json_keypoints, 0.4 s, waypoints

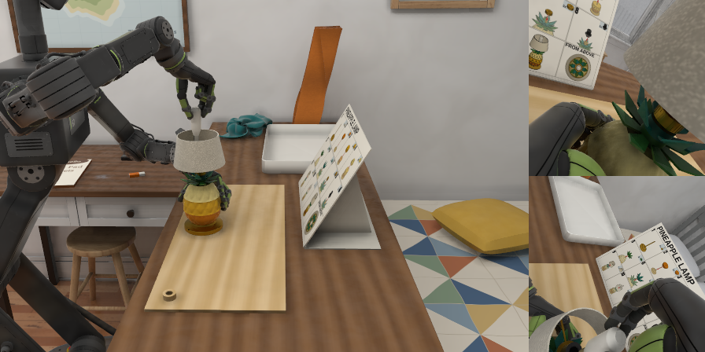R 421 -119 326, 0 0 -100, 80 60 0, 18, tips 14 31 124, 24 65 125, 6 63 125, -10 43 56, -22 42 51. L 424 -108 89, -24 -91 -34, -97 25 0, 96, tips 15 10 124, 21 -106 124, 4 -102 125, -13 -101 122, -28 -98 106. Base. Camera 458 -1341 650, 10 92 -38, 99 -11 -1
{"right": {"points": [421.1, -118.5, 446.5, 405.8, -130.1, 326.5, 436.2, -107.1, 326.4], "thumb": [14.3, 30.8, 123.7], "index": [23.9, 64.7, 125.0], "middle": [6.0, 63.0, 124.9], "ring": [-10.2, 43.2, 55.7], "little": [-22.1, 42.2, 50.6]}, "left": {"points": [452.4, 1.3, 129.5, 367.6, -93.1, 88.5, 479.8, -122.6, 88.7], "thumb": [14.9, 9.9, 123.6], "index": [21.4, -106.0, 124.1], "middle": [3.9, -102.1, 125.4], "ring": [-12.7, -101.2, 121.9], "little": [-28.0, -98.3, 105.5]}, "base": [0.0, 0.0, 0.000]}

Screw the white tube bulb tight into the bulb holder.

{"right": {"points": [424.2, -106.4, 426.3, 415.2, -112.8, 306.2, 433.4, -97.9, 306.4], "thumb": [15.0, 41.8, 120.8], "index": [22.8, 57.9, 123.1], "middle": [5.7, 58.7, 122.6], "ring": [-10.5, 42.6, 55.5], "little": [-21.5, 41.4, 51.0]}, "left": {"points": [450.9, 0.0, 128.7, 371.5, -95.6, 88.0, 471.9, -122.4, 87.8], "thumb": [14.7, -3.7, 126.6], "index": [21.0, -96.6, 127.2], "middle": [3.6, -96.1, 125.3], "ring": [-11.9, -99.1, 121.8], "little": [-28.3, -98.5, 105.2]}, "base": [0.1, 0.0, 0.000]}
